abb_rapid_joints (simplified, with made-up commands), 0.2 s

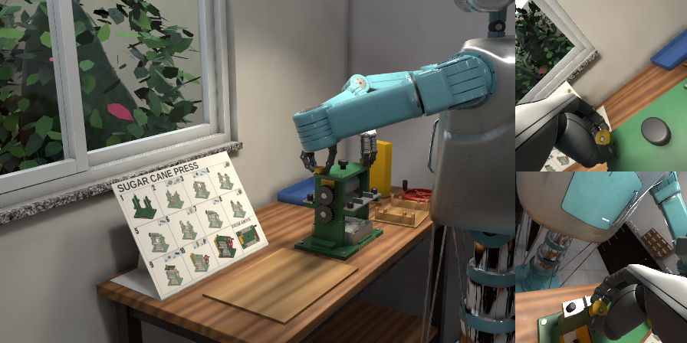R joints 80 31 -85 91 114 -76 -74, 394 -76 232, 0 0 -100, -62 78 0, 19, tips 12 29 124, 26 59 124, 5 67 126. L joints 73 27 -82 115 35 -97 89, 461 74 233, 0 0 -100, -99 -13 0, 22, tips 14 -28 124, 21 -63 125, 4 -66 125. Torso joints 404. Base. Camera -343 1433 647, 58 -77 -26, -80 -60 -2
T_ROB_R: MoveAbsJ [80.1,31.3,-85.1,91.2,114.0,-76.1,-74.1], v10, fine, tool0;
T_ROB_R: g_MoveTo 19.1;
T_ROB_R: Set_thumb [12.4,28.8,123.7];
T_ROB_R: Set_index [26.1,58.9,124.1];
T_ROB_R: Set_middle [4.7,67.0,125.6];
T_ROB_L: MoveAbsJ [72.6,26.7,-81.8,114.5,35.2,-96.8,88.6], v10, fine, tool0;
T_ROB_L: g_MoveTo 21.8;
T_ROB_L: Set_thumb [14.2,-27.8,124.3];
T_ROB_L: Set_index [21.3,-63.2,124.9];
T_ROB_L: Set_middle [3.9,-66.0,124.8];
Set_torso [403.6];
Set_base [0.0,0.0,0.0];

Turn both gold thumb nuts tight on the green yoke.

T_ROB_R: MoveAbsJ [80.1,30.3,-85.0,89.9,114.4,-78.1,-76.7], v30, fine, tool0;
T_ROB_R: g_MoveTo 4.0;
T_ROB_R: Set_thumb [22.4,64.8,107.7];
T_ROB_R: Set_index [20.0,42.2,116.4];
T_ROB_R: Set_middle [4.2,48.7,118.5];
T_ROB_L: MoveAbsJ [72.6,26.9,-81.7,114.5,35.2,-96.7,88.4], v10, fine, tool0;
T_ROB_L: g_MoveTo 7.1;
T_ROB_L: Set_thumb [14.3,-48.8,117.3];
T_ROB_L: Set_index [20.3,-52.2,121.1];
T_ROB_L: Set_middle [4.9,-57.2,121.9];
